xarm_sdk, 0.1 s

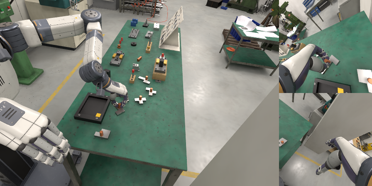R 432 -157 315, 0 0 -100, 100 0 0, 96, tips 15 -12 123, 21 106 124, 4 106 125, -13 107 122, -28 104 102. L 523 200 100, 1 -1 -100, -89 -45 0, 7, tips 15 -36 124, 24 -59 125, 7 -58 125, -10 -40 61, -20 -37 58. Camera 659 -319 677, -6 73 -68, 98 17 9
right.set_servo_cartesian([432.5, -157.0, 315.5, -180.0, 0.0, 90.0])
right.set_gripper_position(850)
right.move_thumb(14.9, -12.1, 123.1)
right.move_index(21.1, 105.7, 124.2)
right.move_middle(4.0, 106.3, 125.3)
right.move_ring(-12.5, 106.7, 121.6)
right.move_little(-28.1, 104.4, 102.2)
left.set_servo_cartesian([523.3, 200.2, 99.6, -179.9, -0.5, -63.1])
left.set_gripper_position(63)
left.move_thumb(14.9, -36.1, 124.0)
left.move_index(23.7, -58.6, 125.3)
left.move_middle(6.6, -57.7, 125.0)
left.move_ring(-9.8, -40.1, 61.2)
left.move_little(-19.6, -36.9, 57.6)

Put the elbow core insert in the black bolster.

right.set_servo_cartesian([432.1, -156.9, 315.2, -180.0, 0.0, 90.0])
left.set_servo_cartesian([475.6, 227.8, 99.4, -180.1, -0.1, -48.3])
left.set_gripper_position(0)
left.move_thumb(16.6, -50.8, 119.1)
left.move_index(22.2, -51.3, 122.8)
left.move_middle(6.2, -51.5, 122.0)
left.move_ring(-10.0, -40.2, 60.6)
left.move_little(-18.9, -37.7, 57.2)
